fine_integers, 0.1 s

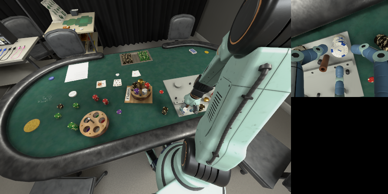R 205 -220 868, 0 0 -100, 87 49 0, 52, tips 0 -35 146, 29 17 147, -30 18 146. Base. Camera 38 179 1477, 51 -25 -83, -44 -90 0
20489,-22045,86772,-15847,-27100,55,5241,0,-3455,14649,2915,1666,14656,-2972,1751,14647,0,0,0

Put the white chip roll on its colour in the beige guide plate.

20498,-22060,84572,-15849,-27100,53,5258,0,-3463,14647,2925,1675,14614,-2977,1763,14640,14,-12,2
